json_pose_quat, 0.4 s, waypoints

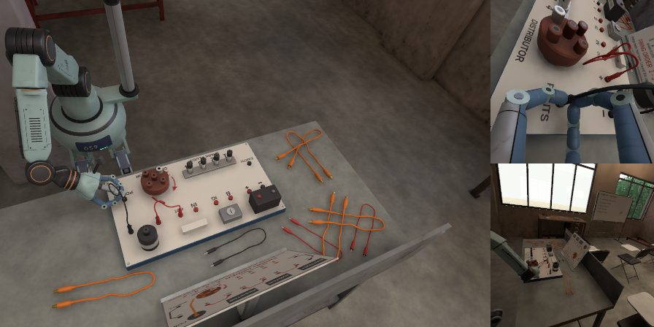R 486 71 69, 24 77 -59, 97 -25 7, 8, tips 0 -16 133, 8 6 132, -7 6 130. Base. Camera 1153 115 1047, -52 32 -79, 40 91 10
{"arm": {"position": [0.486, 0.071, 0.069], "rotation": [0.253, -0.694, -0.558, -0.379], "gripper": 0.008, "thumb": [0.000, -0.016, 0.133], "index": [0.008, 0.006, 0.132], "middle": [-0.007, 0.006, 0.130]}, "base": [0.000, 0.000, 0.000]}

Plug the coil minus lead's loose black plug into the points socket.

{"arm": {"position": [0.487, 0.072, 0.063], "rotation": [0.253, -0.693, -0.558, -0.379], "gripper": 0.000, "thumb": [0.000, 0.000, 0.121], "index": [-0.007, -0.006, 0.116], "middle": [0.003, -0.003, 0.122]}}
